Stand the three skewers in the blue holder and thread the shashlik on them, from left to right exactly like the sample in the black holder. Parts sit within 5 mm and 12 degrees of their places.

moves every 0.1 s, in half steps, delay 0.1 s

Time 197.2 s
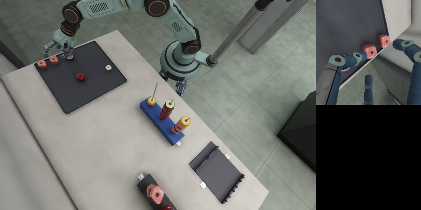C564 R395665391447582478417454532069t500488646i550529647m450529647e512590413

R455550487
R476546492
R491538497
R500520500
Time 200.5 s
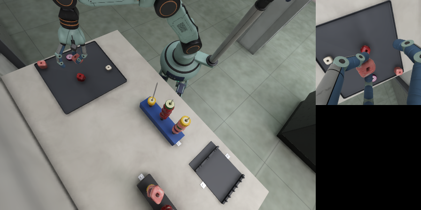C564 R434638364491596473401495516056t500493646i550529647m462523647e522584407

R608444445498488472500
R609446447499490481500
R611450447498490489500
R616452451497490499500
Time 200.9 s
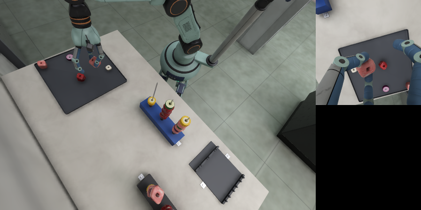C564 R457626352508596473401511509056t500493646i550529647m462523647e530580404

R619454454497492509500
R619456459494494521500
R623460464493496529500
R626464466494496538500
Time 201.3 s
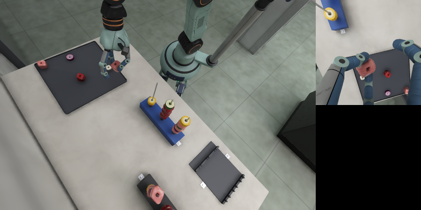C564 R483616342499595469400500503056t500493646i550529647m462523647e553568407

R625468467494496545500
R618470472493496548500
R604474476493496543500
R580480480495498532500
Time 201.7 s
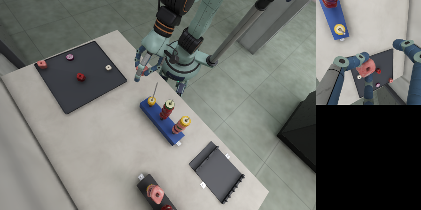C564 R508609336469588464406467501056t500493646i550529647m462523647e578561425

R552486484497498521500
R525494491498498511500
R508498497
hold
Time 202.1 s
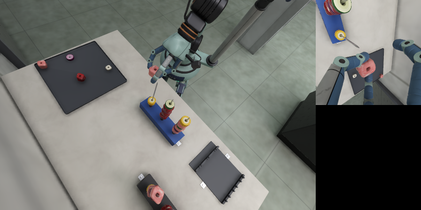C564 R518606333457582461411454501056t500493646i550529647m462523647e579560437

hold
R510502479
R518506462
R517518464
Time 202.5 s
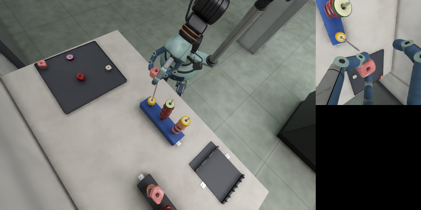C564 R520607330458582461411454501056t500493646i550529647m462523647e578560436

R510526479
R504534492
R501546497
R500566500
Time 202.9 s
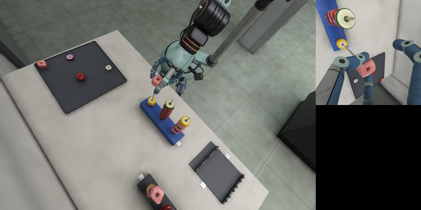C564 R521613326458582461411455501056t500493646i550529647m462523647e575560433

R498584501
R498594501
R501596502
R501590502
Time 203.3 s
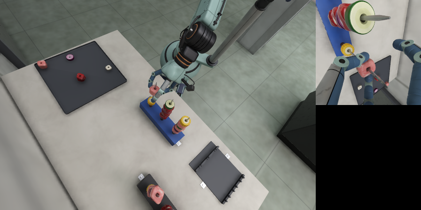C564 R521631326458582461411455501056t500493646i550529647m462523647e575560431

R500582500
R500562500
R501540502
R501518502
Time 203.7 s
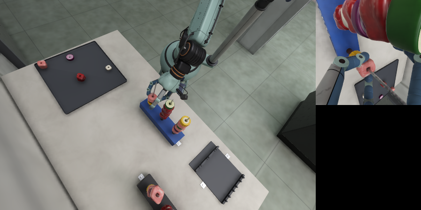C564 R521647326458582461411455501056t500493646i550529647m462523647e573561426

hold
hold
hold
hold
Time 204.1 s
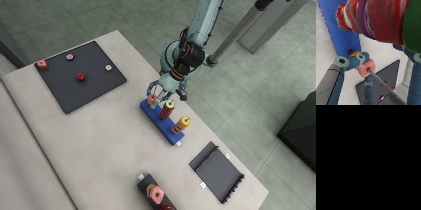C564 R522649326458582461411455501056t500493646i550529647m462523647e573561425

R497500499
hold
hold
hold
